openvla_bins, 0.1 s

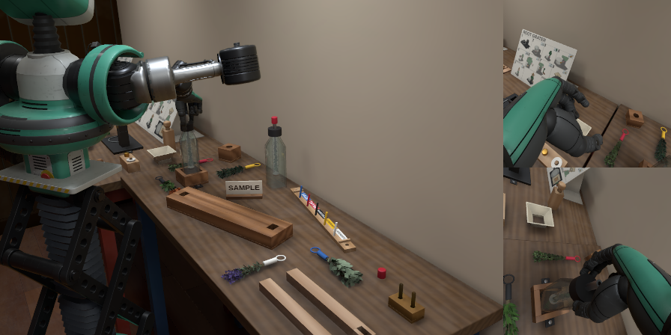R -218 -144 1748, 4 93 37, 14 -37 92, 39, tips 14 17 125, 24 70 125, 7 72 125, -10 41 61, -22 40 55. L -421 -277 1837, 74 64 22, -16 48 -86, 32, tips 15 -14 124, 15 -79 126, 7 -43 74, -10 -40 66, -21 -39 59. Base. Camera 724, -4 -92 -38

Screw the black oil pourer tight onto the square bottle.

128 128 128 128 128 128 65 128 128 128 128 128 128 128 128 128 128 128 128 128 128 128 128 128 128 128 128 128 84 128 128 128 128 128 128 128 128 128 128 128 128 128 128 128 128 128 128
